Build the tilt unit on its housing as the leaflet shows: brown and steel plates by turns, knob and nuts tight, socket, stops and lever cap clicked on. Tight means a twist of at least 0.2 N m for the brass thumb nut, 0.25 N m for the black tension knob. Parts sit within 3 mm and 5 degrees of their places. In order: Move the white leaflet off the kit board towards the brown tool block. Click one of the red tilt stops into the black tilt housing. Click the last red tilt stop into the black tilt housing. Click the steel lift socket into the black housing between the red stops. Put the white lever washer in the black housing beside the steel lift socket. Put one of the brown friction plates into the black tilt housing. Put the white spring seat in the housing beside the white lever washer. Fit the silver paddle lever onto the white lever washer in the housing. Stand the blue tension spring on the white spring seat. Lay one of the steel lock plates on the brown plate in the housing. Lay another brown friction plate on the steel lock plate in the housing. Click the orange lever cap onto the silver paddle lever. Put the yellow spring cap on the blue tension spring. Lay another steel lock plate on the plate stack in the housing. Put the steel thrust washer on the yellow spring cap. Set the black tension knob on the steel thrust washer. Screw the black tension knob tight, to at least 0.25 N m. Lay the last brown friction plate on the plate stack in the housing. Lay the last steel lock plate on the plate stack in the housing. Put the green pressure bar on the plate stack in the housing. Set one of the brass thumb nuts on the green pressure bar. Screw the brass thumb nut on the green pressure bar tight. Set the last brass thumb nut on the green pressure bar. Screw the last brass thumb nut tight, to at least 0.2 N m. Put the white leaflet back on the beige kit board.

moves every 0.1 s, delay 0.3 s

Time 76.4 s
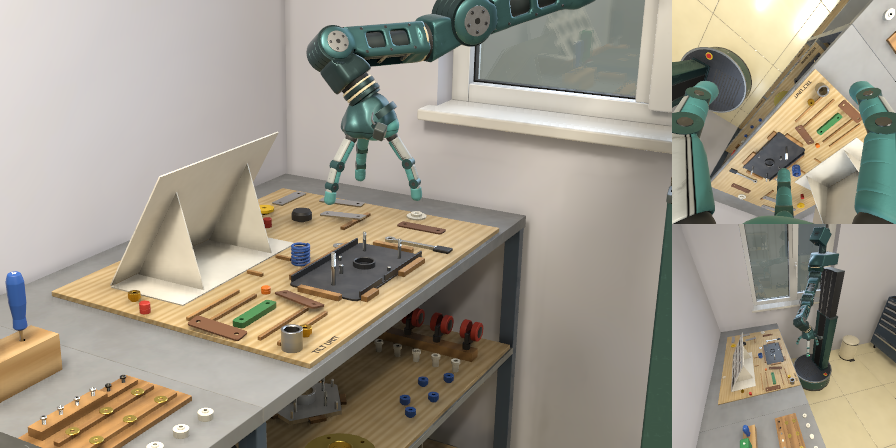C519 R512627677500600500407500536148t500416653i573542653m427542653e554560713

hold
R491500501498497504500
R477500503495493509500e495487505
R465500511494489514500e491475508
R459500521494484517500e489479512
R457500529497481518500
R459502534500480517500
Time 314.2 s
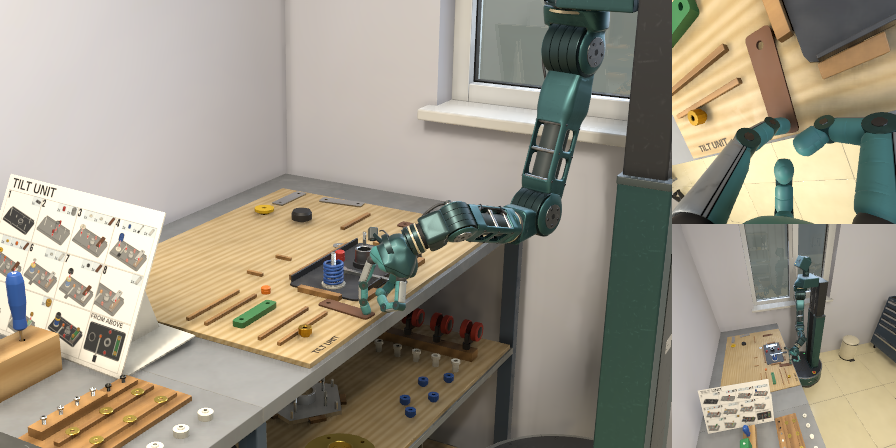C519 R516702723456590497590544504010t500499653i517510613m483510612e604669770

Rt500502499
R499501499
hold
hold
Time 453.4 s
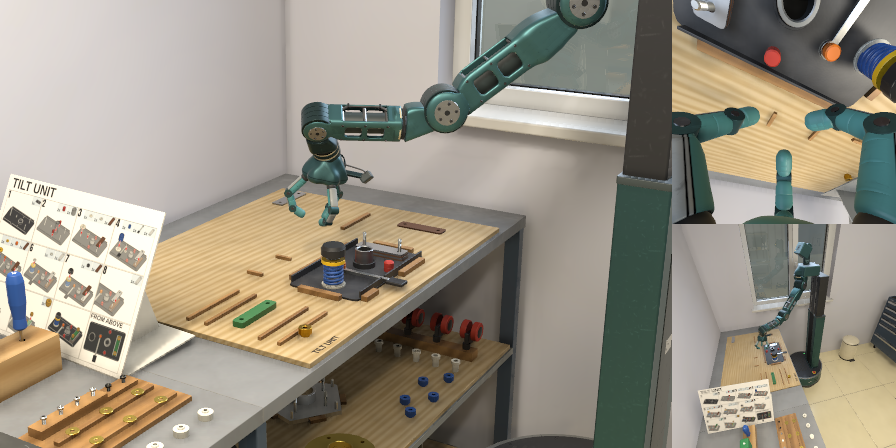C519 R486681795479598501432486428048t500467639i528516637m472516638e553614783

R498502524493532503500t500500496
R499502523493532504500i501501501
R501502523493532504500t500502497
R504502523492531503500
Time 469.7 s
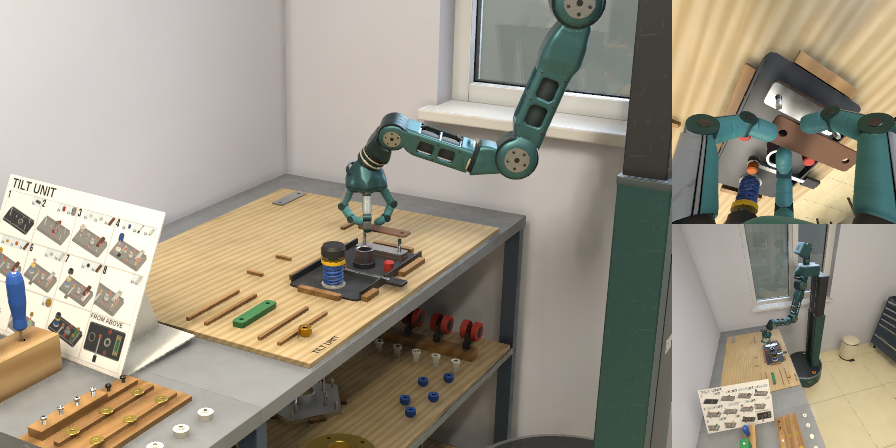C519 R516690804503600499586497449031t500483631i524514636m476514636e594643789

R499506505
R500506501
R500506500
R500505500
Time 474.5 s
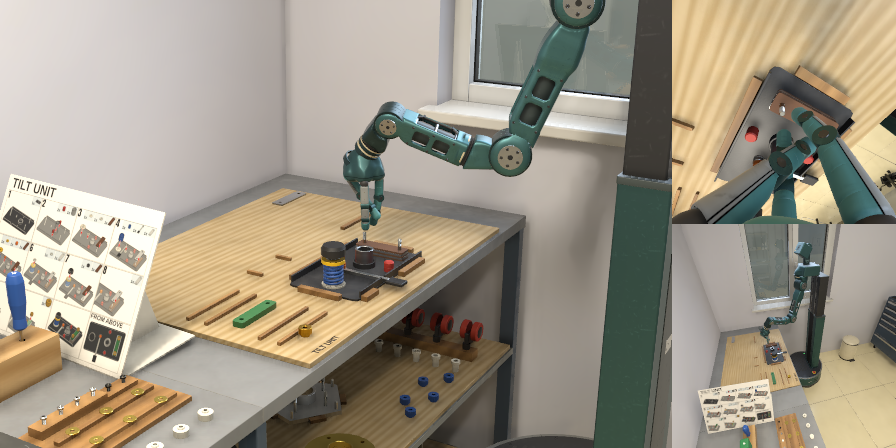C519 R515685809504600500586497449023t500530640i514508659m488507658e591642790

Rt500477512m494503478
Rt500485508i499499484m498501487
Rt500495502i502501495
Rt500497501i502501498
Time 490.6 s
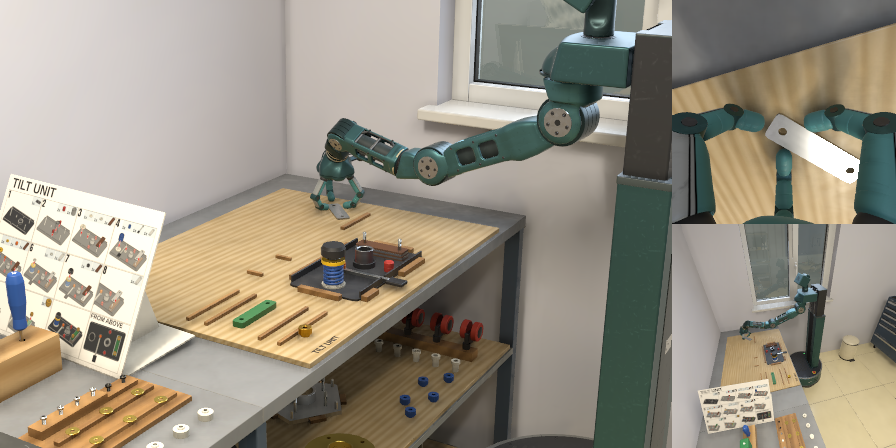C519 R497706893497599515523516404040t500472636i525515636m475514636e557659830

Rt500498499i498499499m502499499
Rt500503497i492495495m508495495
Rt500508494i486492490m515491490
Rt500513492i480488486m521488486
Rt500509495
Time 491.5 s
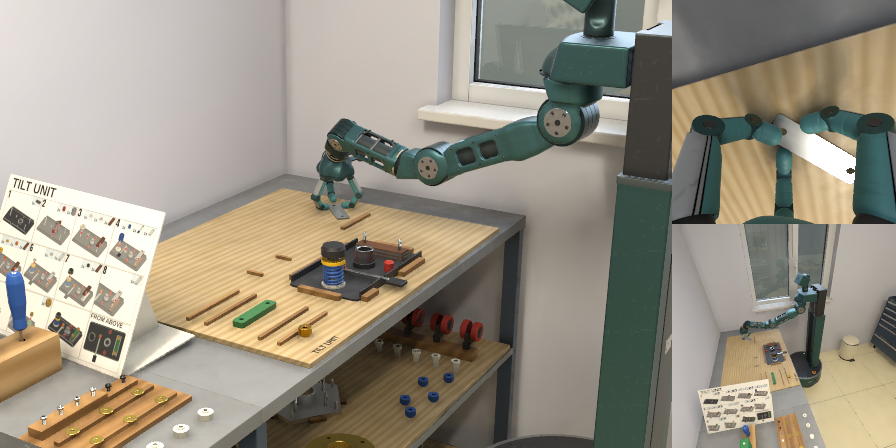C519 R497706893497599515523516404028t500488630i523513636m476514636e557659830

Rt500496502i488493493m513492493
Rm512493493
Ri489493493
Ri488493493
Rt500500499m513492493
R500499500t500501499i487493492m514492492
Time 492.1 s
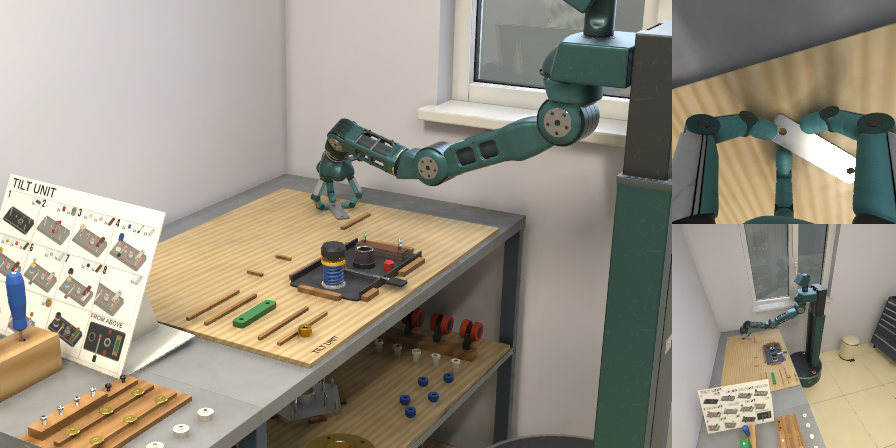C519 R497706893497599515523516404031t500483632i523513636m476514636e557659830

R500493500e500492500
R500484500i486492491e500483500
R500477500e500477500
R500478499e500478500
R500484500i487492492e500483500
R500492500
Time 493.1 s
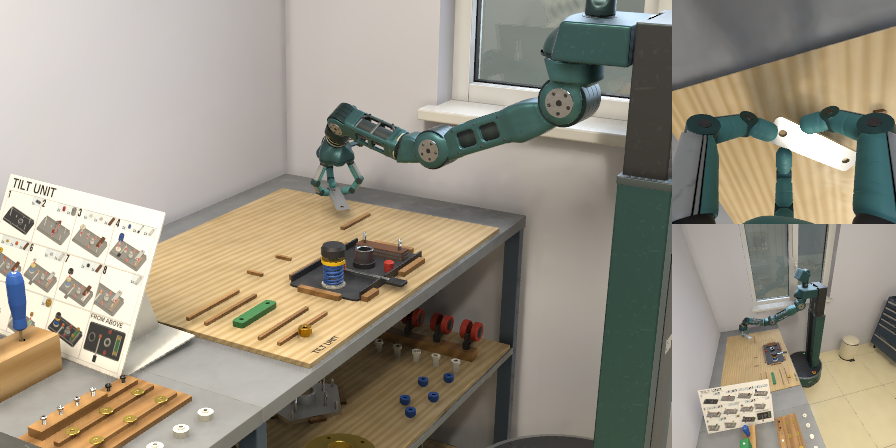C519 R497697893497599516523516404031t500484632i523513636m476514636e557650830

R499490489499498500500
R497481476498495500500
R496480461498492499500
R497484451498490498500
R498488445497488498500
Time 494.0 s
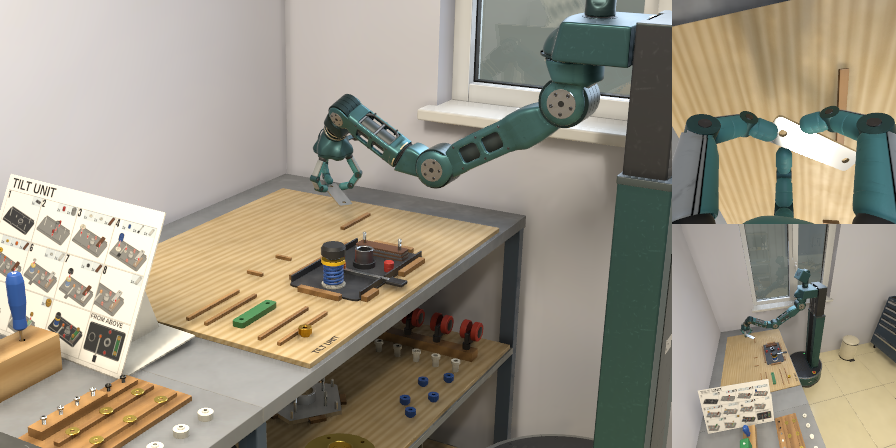C519 R495687867496599511542512410031t500484632i523513637m476514636e558661818

R510497444496487497500
R513498445496486497500
R515500446497486497500
R518501448497486497500
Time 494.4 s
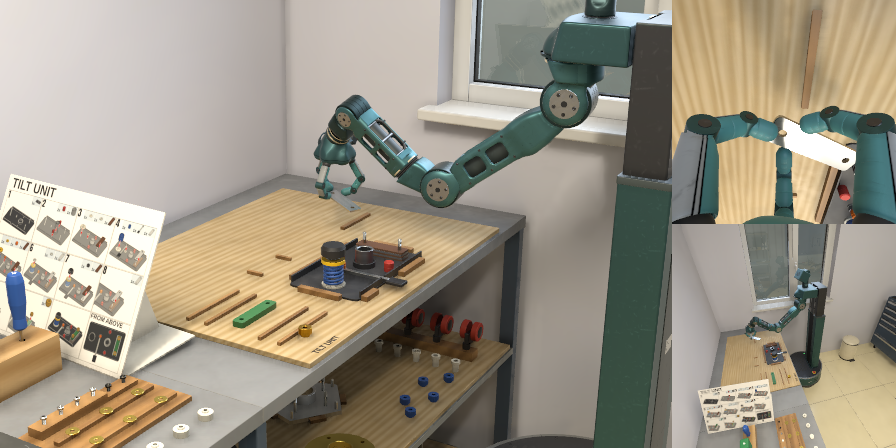C519 R498686847496600507556508417031t500484632i523513637m476514637e560669808

R520501448496486497500
R523503449496485497500
R524505452497486497500
R523509459497488497500
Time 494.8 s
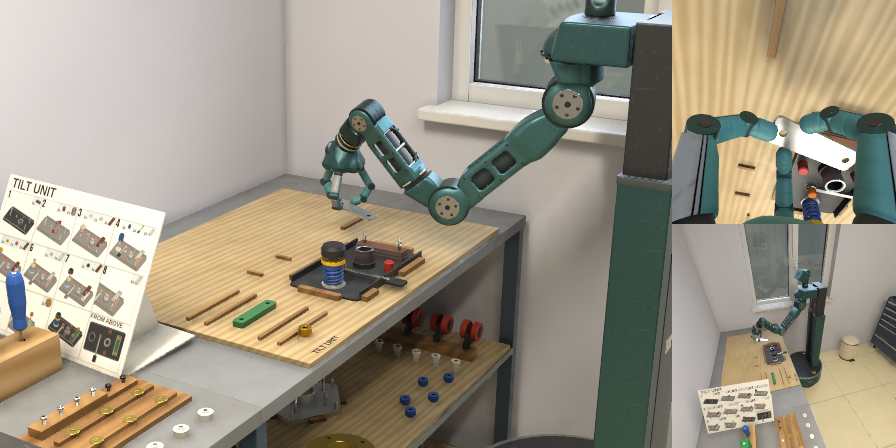C519 R505685822499600502573503432031t500484632i523513637m476514637e564676799

R519511469497490498500
R511508483498494498500
hold
R500500500
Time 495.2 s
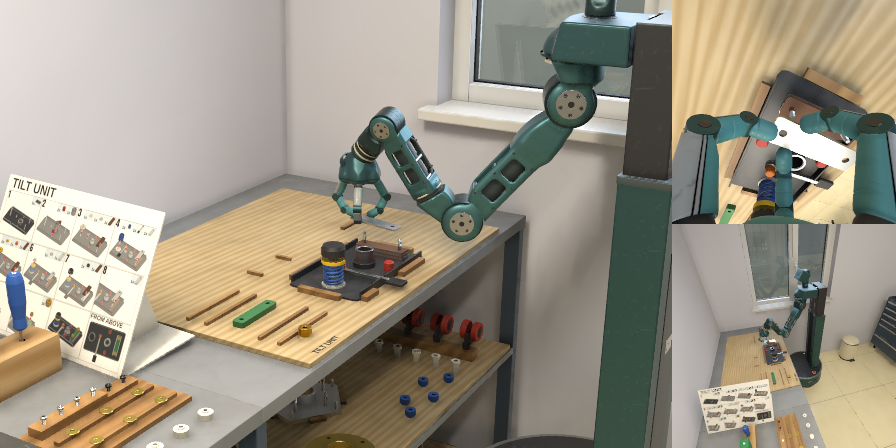C519 R514688806501600499583499445031t500484632i523513637m476514637e570682791

hold
R500500501
R499503506500500499500
R498507511501500498500
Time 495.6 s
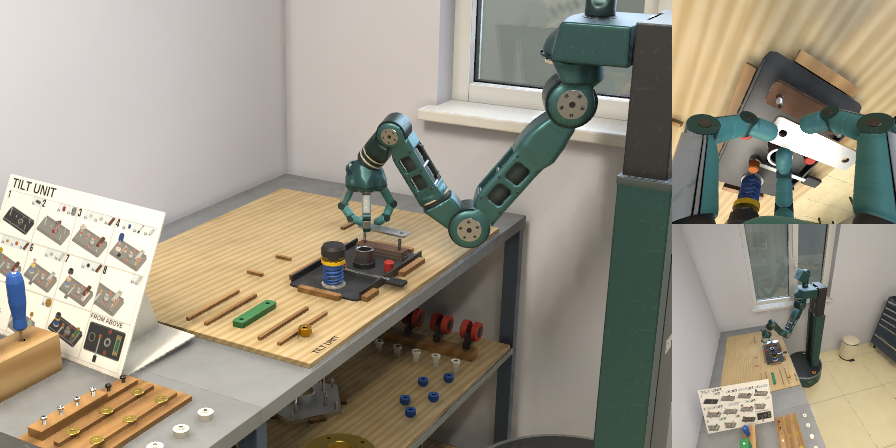C519 R516690803502600498585497448031t500484632i523513637m476514637e571682791

R498509513501500498500
R499508511501499498500
R499506506
R500505501
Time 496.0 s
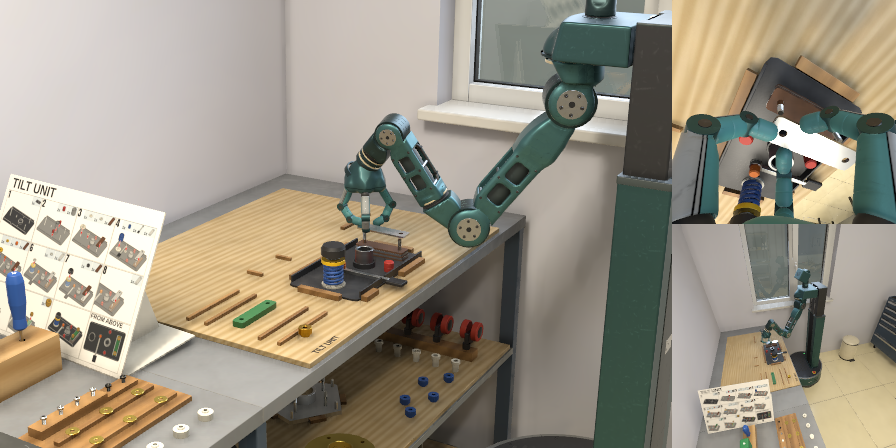C519 R515692806504600499585496448031t500484632i523513637m476514637e572683792

R500505500
R500505500
hold
hold
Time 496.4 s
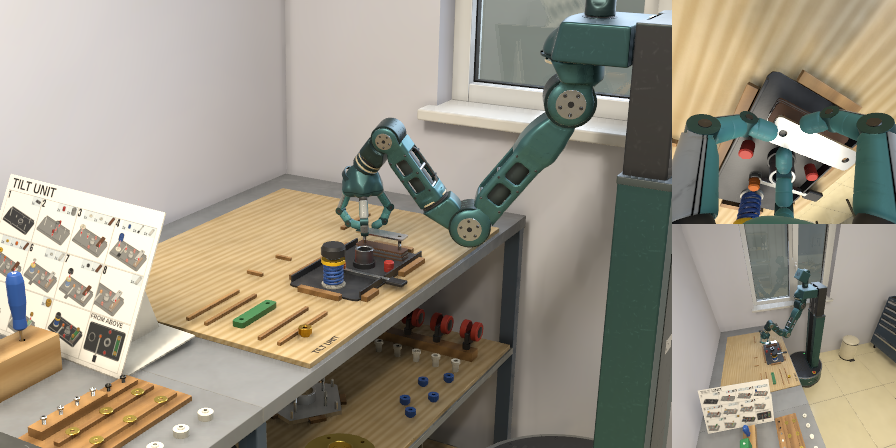C519 R515695809505600500586495448031t500484632i523513637m476514637e573683793

hold
R500505500
R500511500
R501512500
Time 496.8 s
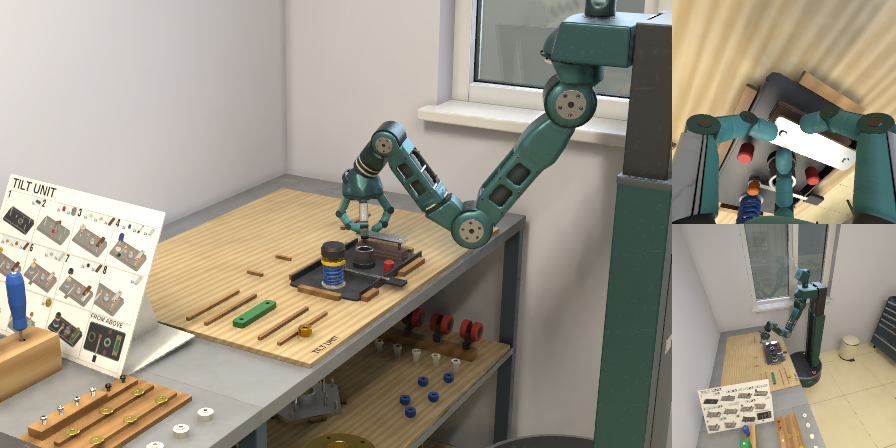C519 R515696809505600500586496448031t500484632i523513637m476514637e573684793

R501510500
R500505500
R500502500
hold
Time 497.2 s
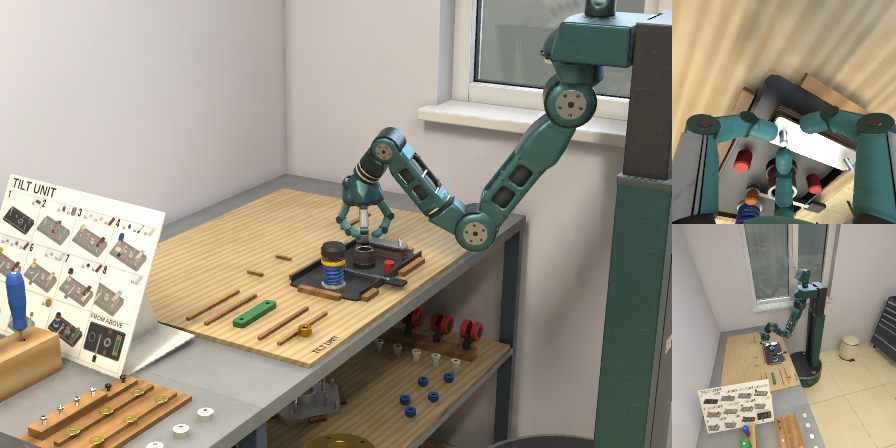C519 R515700809505600500586496448031t500484632i523513637m476514637e576685792

hold
Rt500499501i487493492m513492492
Rt500496502i491495494m510494494
Rt500491504i497499498m503498498
Rt500487505i502501500m498501500
Rt500488504i503502500
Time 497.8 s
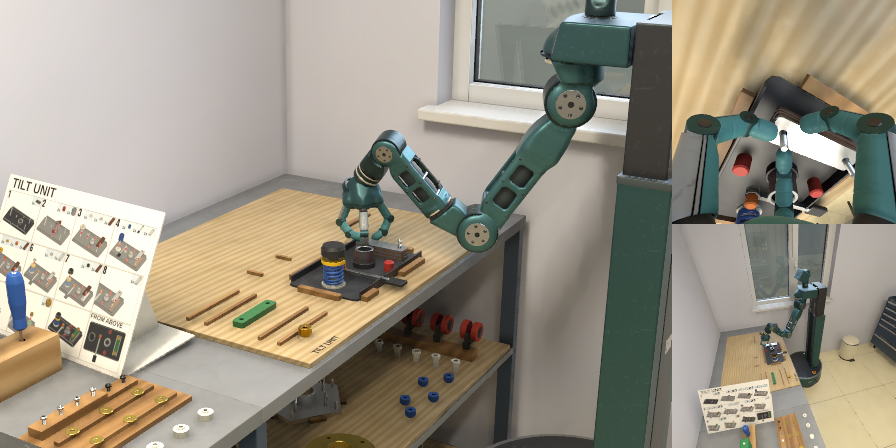C519 R515701809505600500586496448031t500483632i523513637m476514636e576686792

Rm497502500
Rt500498500m499501500
hold
Rt500501500
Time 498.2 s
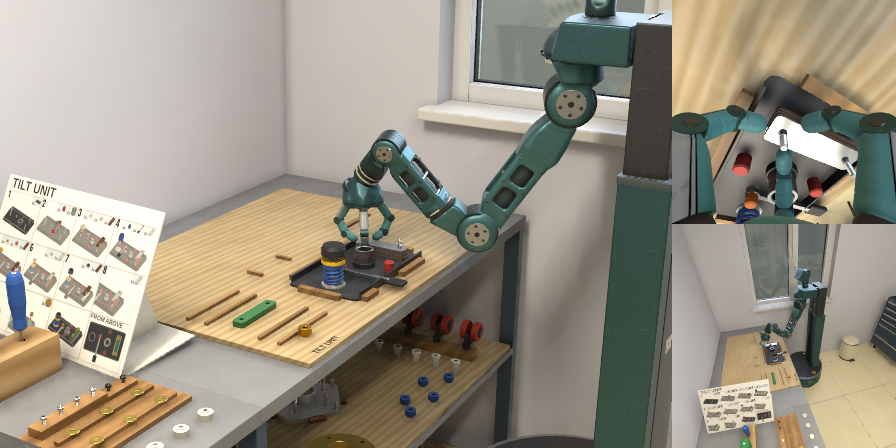C519 R515701809505600500586495448044t500469636i526515637m474515636e576686792

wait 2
R500498500
R500491500e500491500
R500483500e500482500
R500476500e499477500
R500474500e498477500
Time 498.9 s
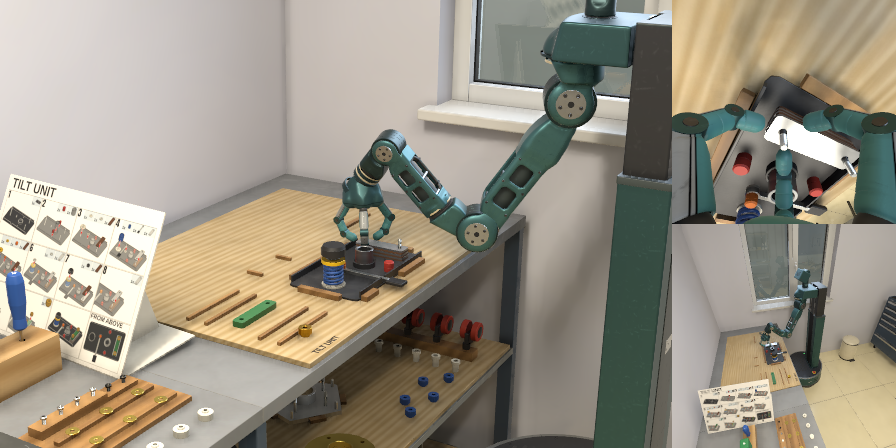C519 R515698809505600500586495448044t500470637i526515637m474515636e576684792

R500475500e498477500
R500480500e501479500
R500488500e504484499
R500496500
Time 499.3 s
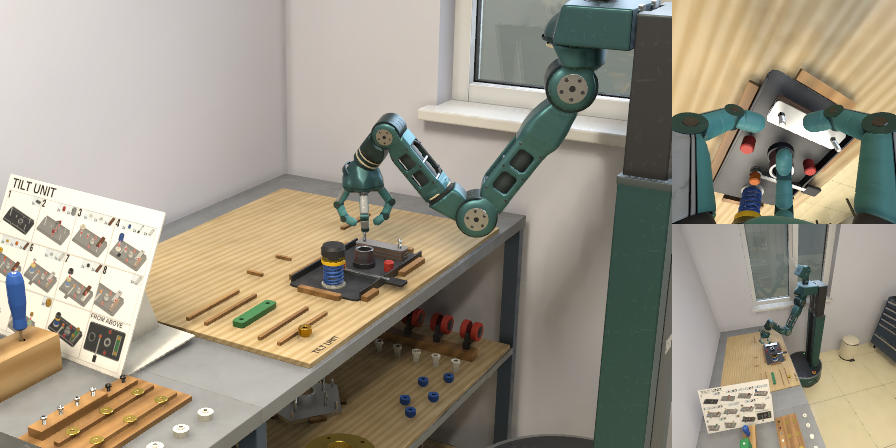C519 R515689809505600500586495448044t500470637i526515637m474515636e575674792

hold
hold
hold
hold
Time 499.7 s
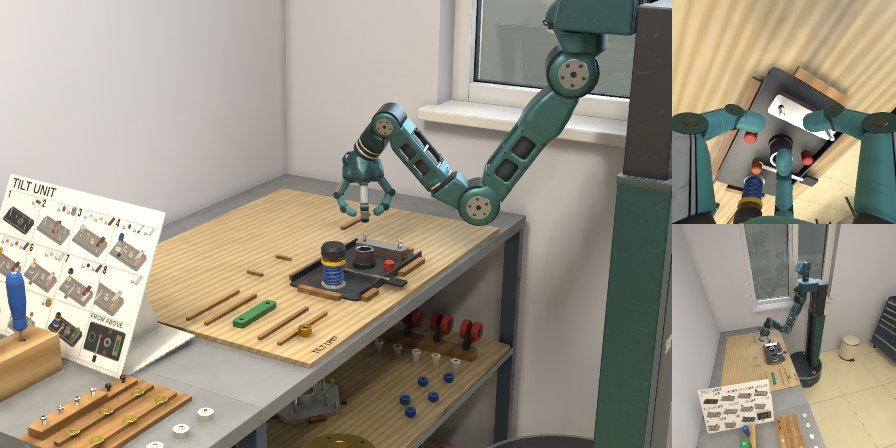C519 R515686809505600500586495448044t500470637i526515637m474515636e576670792

R510497498500500501500
R521495496500501502500
R533496493500501502500
R539497492500500503500
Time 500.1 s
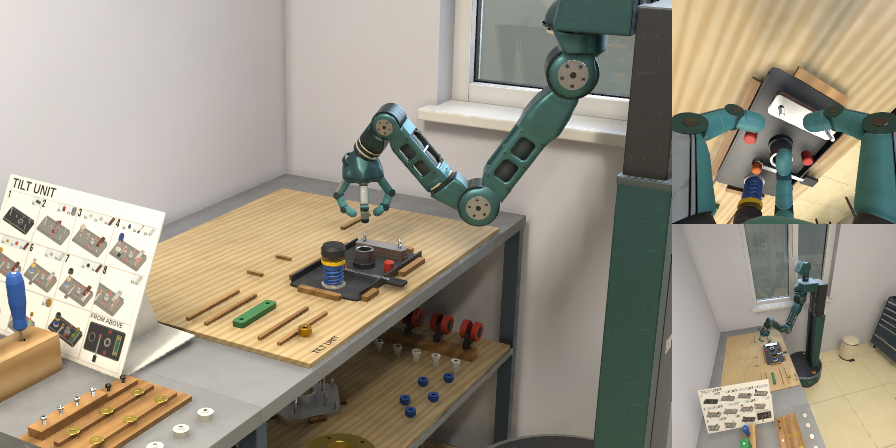C519 R516685808505600500586496448044t500470637i526515637m474515636e577671792

R536499493
R528500494500500501500
R515500497
R505500499
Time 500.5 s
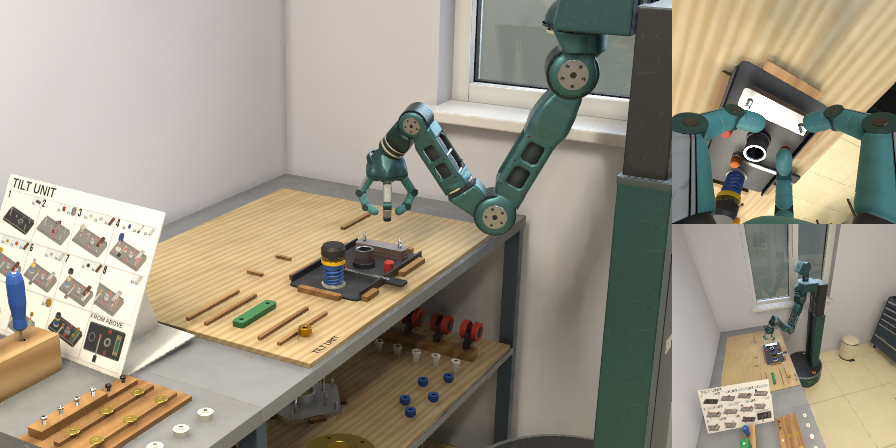C519 R531684806500600500585500448044t500470637i526515637m474515636e588676790

hold
hold
hold
B497500495
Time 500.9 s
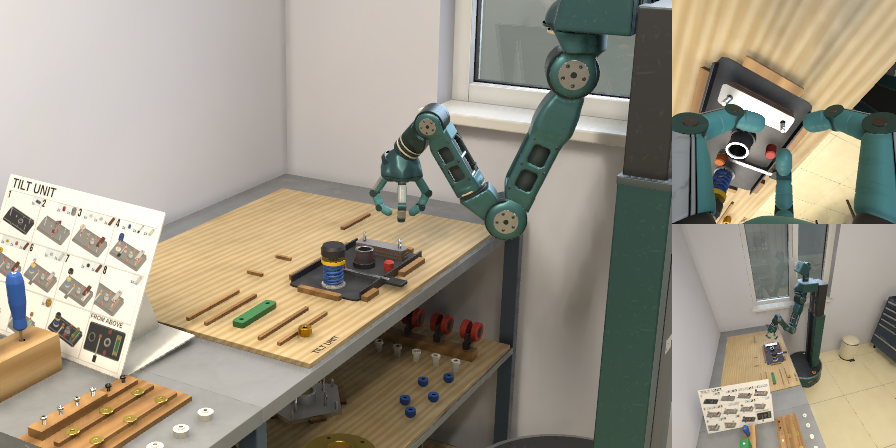C519 R534684805500600500585500448044t500470637i526515637m474515636e591678790

B491500487
B483500477
B476501467
B470501458
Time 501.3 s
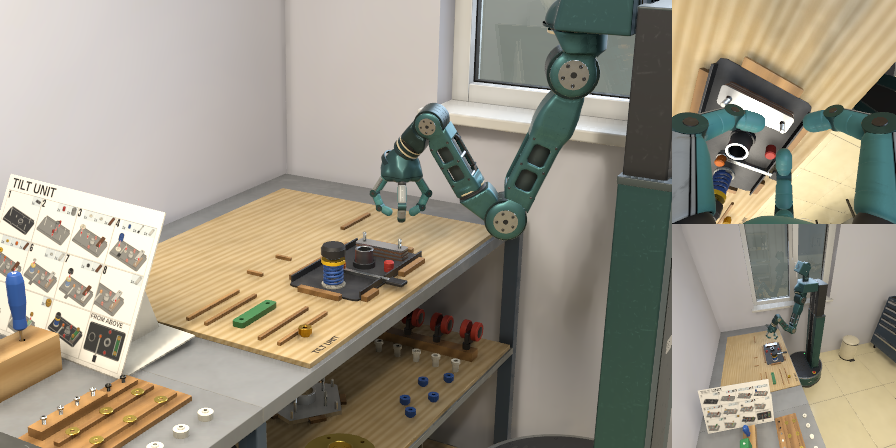C519 R537684806501600500584499446044t500470637i526515637m474515636e592677790

R502499500 B464502450
B458502443
B453503436
R501499500 B449503431
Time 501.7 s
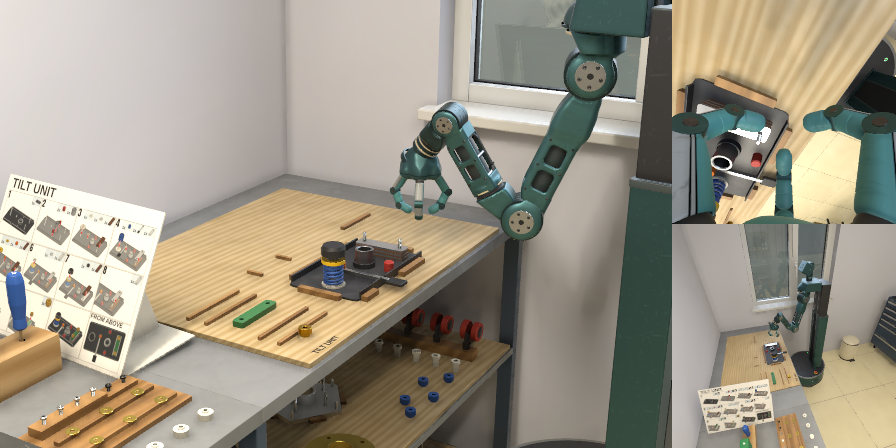C519 R550684810500600500578500437044t500470637i526515637m474515636e604677788

B446504426
B443504422
B441504419
B440505418
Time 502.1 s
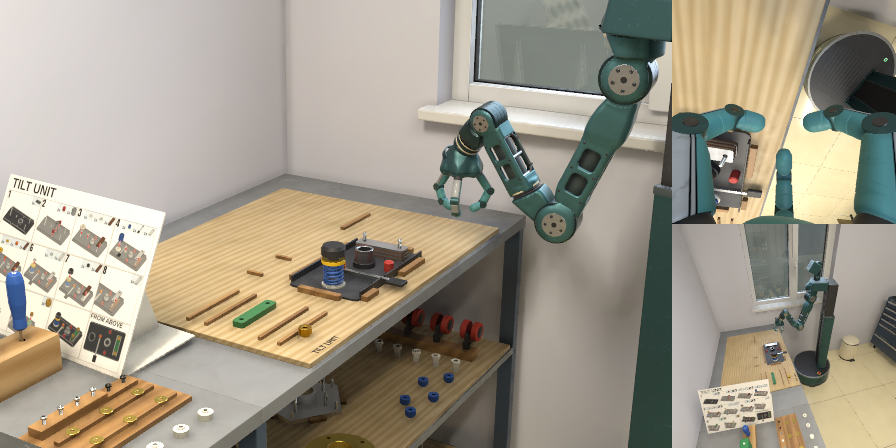C519 R580684815500600500561500421044t500470637i526515637m474515636e624677782

B439505416
B440505418
B441505420
B443504422
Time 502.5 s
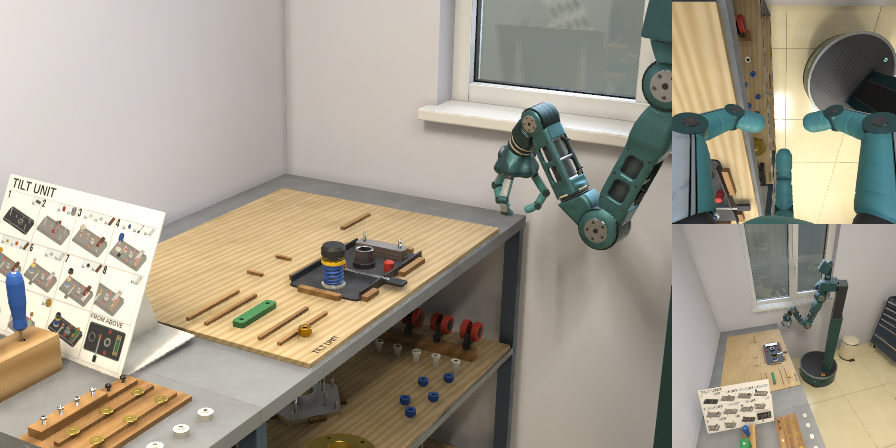C519 R612684812500600500540500408044t500470637i526515637m474515636e646677769

B446504428
B450504432
B454503437
B459503445
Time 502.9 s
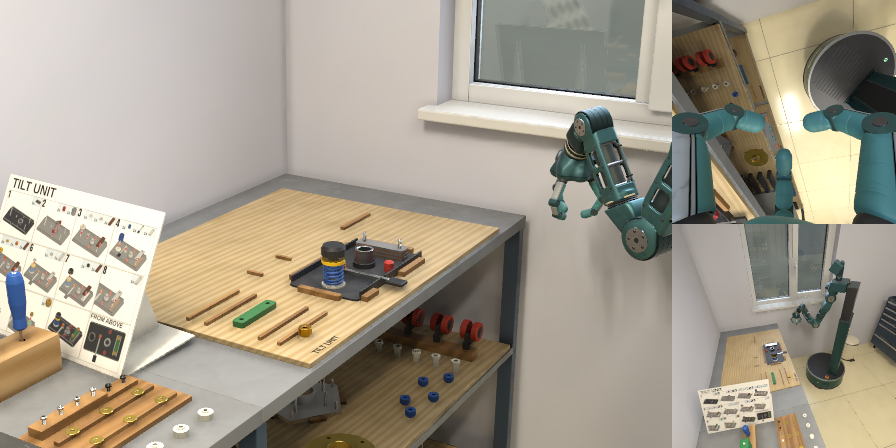C519 R636684803500600500521500402044t500470637i526515637m474515636e664677752

B465502453
R499501500 B471502462
R499501501 B477501471
B484501479
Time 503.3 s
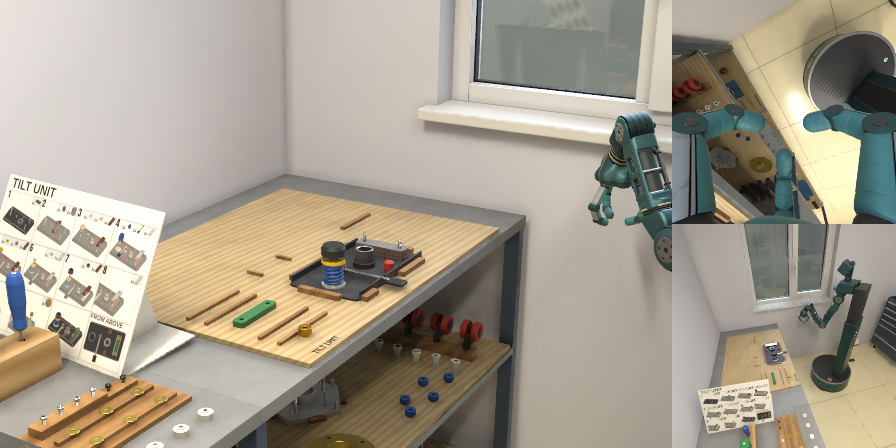C519 R657684791500600500502500400044t500470637i526515637m474515636e674677738

R499500501 B492501488
R499501501500500500500
R499501502 B500501501
B500501506
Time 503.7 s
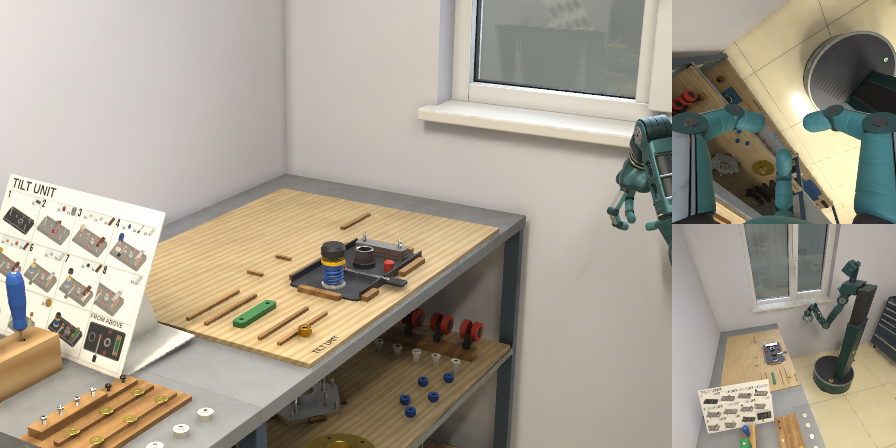C519 R662684787500600500497500400044t500470637i526515637m474515636e677677731

B500501511
B500501517
B500501522
R499500500 B500501527
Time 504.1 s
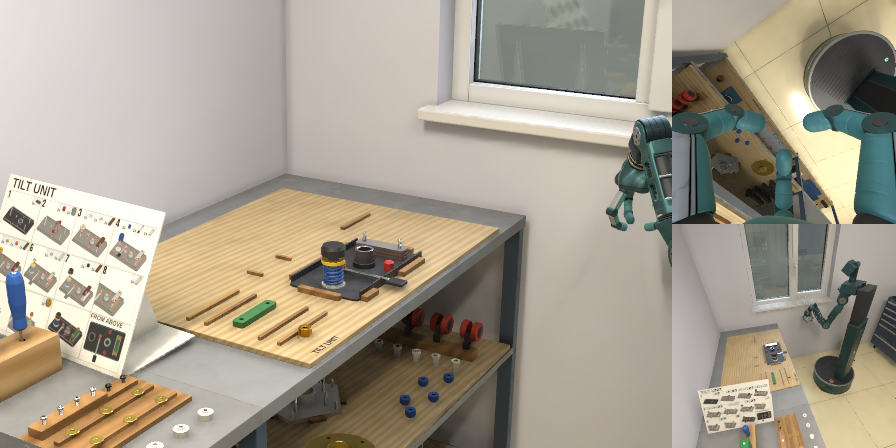C519 R659684787500600500500500400044t500470637i526515637m474515636e676678731

B500501532
B500501536
B500501541
B500501545
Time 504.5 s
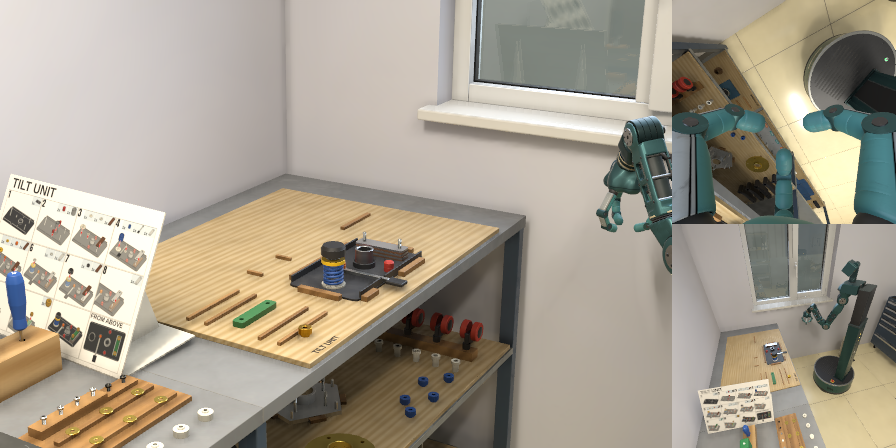C519 R652684784500600500507500400044t500470637i526515637m474515636e672677730

B500501549
B500501552
B500501557
B499501561
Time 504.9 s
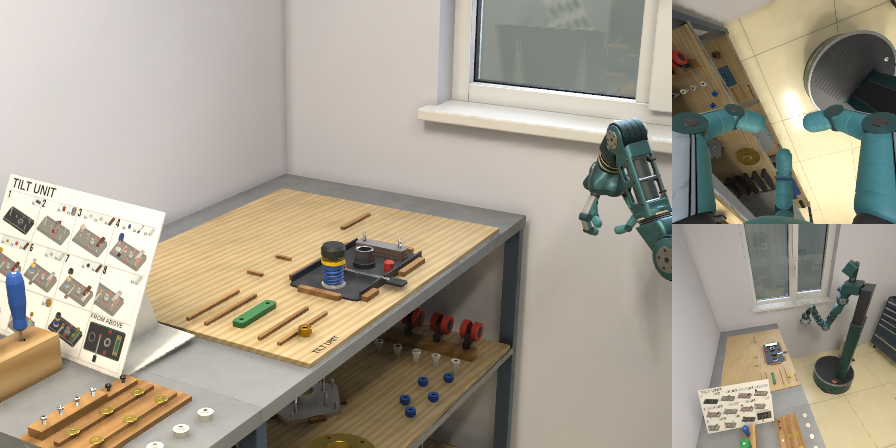C519 R639684779500600500520500402044t500470637i526515637m474515636e666677728

B499501564
B499501567
B500501570
R499500500 B499501573
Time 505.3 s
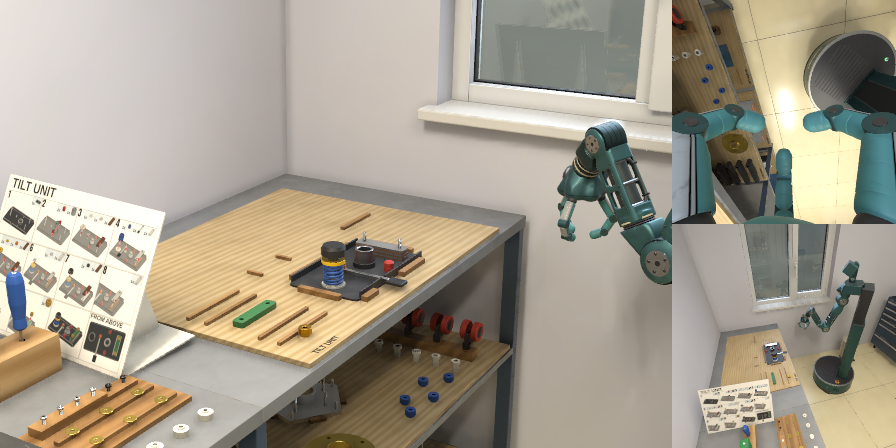C519 R623684769500600500536500407044t500470637i526515637m474515636e659677723

B499501576
B499501579
B499501581
B499501582
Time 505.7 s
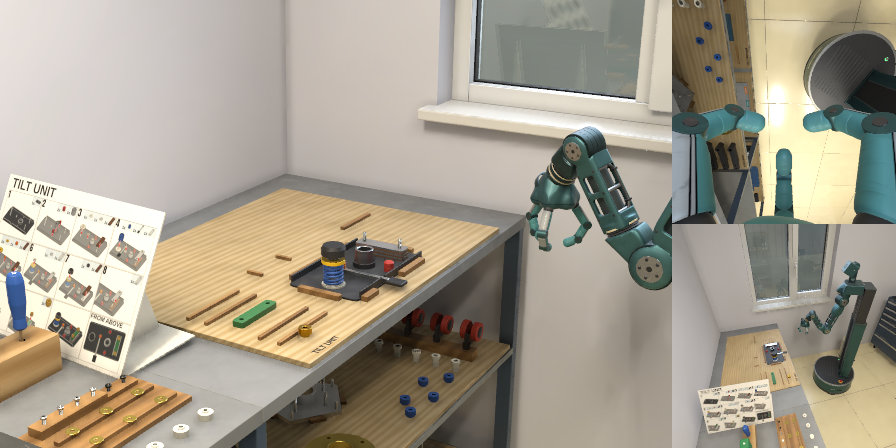C519 R606684754500600500555500417044t500470637i526515637m474515636e651677717

B499501584
B499501586
B499501588
B499501589
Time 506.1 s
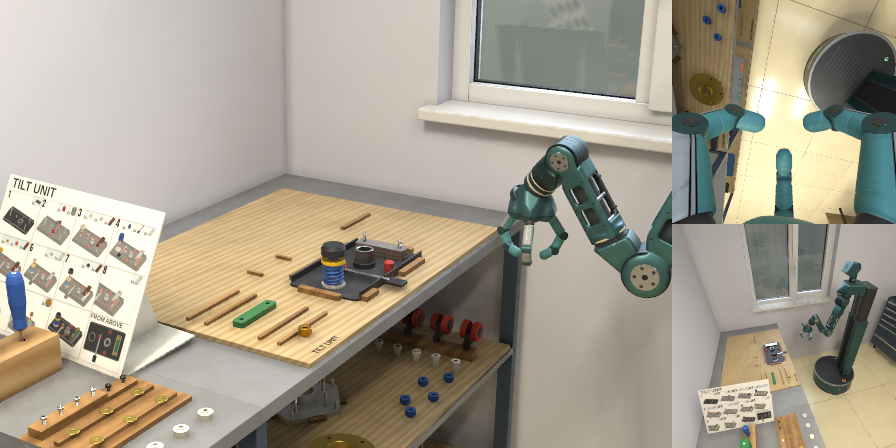C519 R592684732500600500574500432044t500470637i526515637m474515636e644677707

B499502589
B499502589
B499502590
B498502590
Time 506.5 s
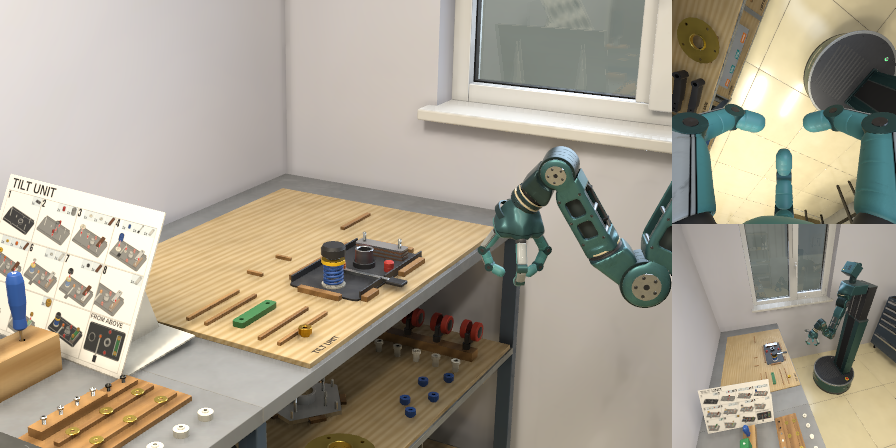C519 R582684706500600500589500454044t500470637i526515637m474515636e639677695

B498502590
B499502590
B499502590
R500500500 B499502588
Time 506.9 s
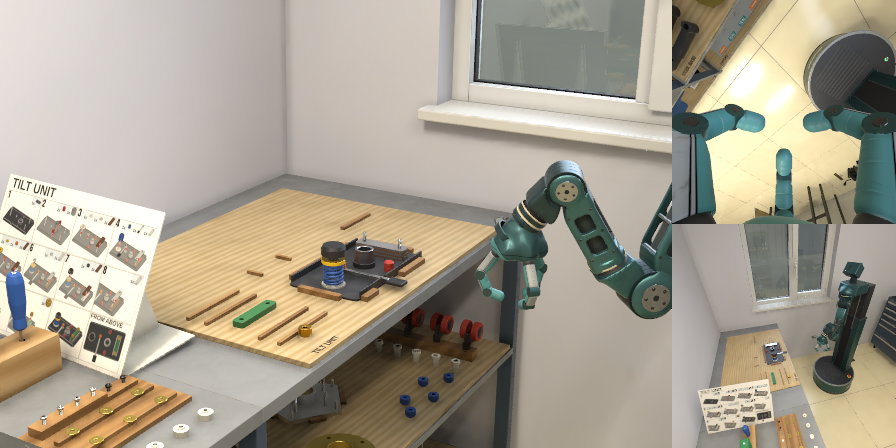C519 R580684678500600500598500478044t500470637i526515637m474515636e638677683

B499502587
B499502585
B499502583
B500502582
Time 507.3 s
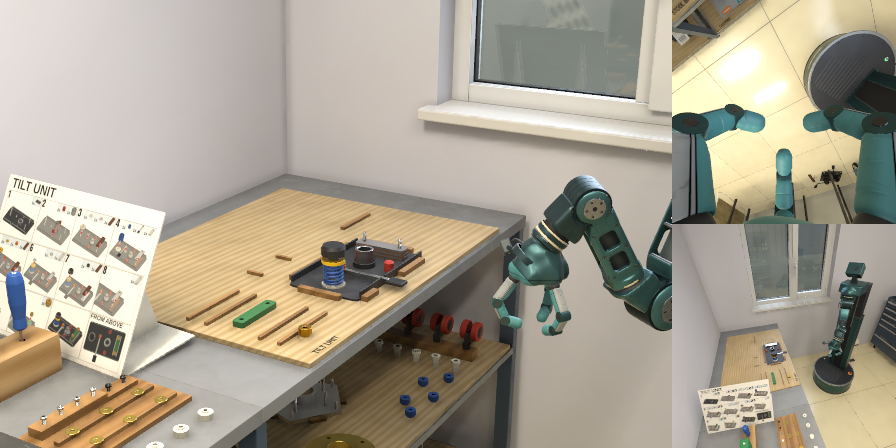C519 R585684651500600500600500504044t500470637i526515637m474515636e640677670

B500502580
B499502576
B499502573
B499503571
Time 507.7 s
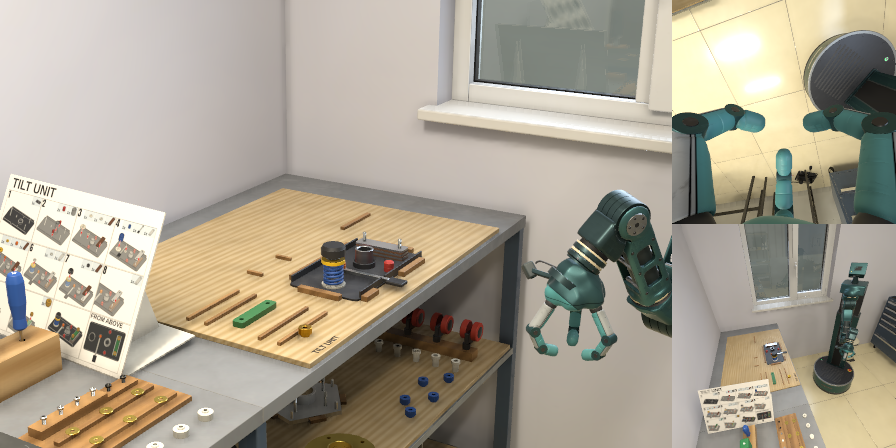C519 R596684627500600500596500528044t500470637i526515637m474515636e645677659

B499503568
B499503564
B498503561
B498503557
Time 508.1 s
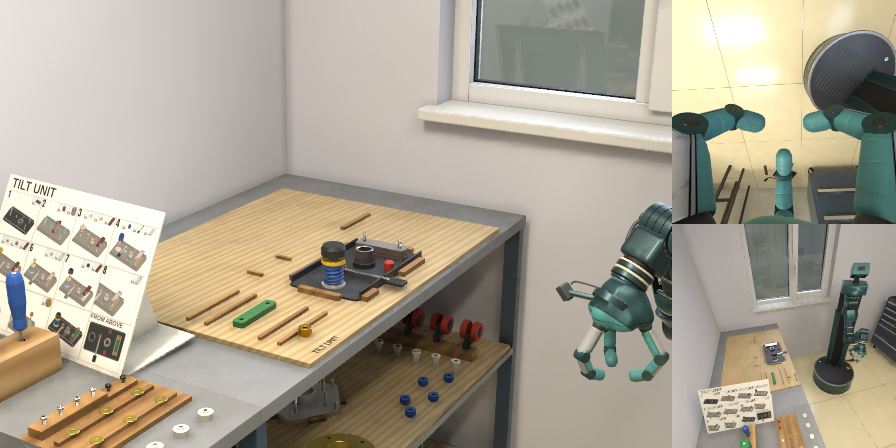C519 R610684610500600500588500547044t500470637i526515637m474515636e651677651

R500500501 B498503555
B498503550
B497503545
B497503542
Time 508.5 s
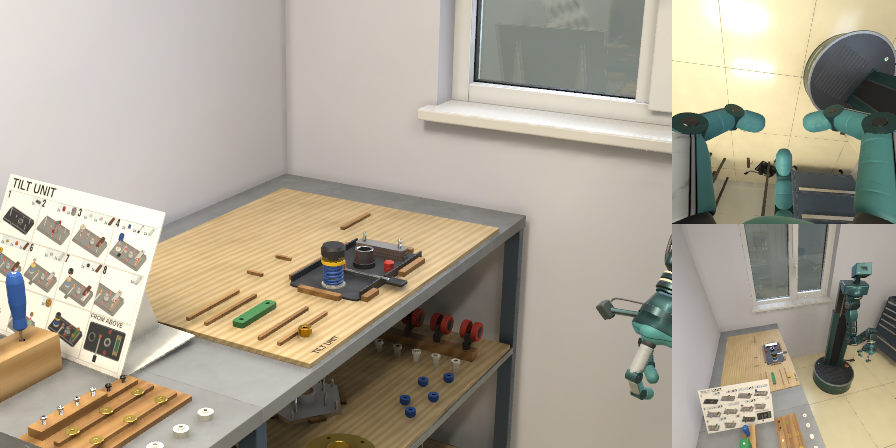C519 R625684596500600500577500563044t500470637i526515637m474515636e657677645

B498503539
B498503534
B498503528
R499500500 B498503524
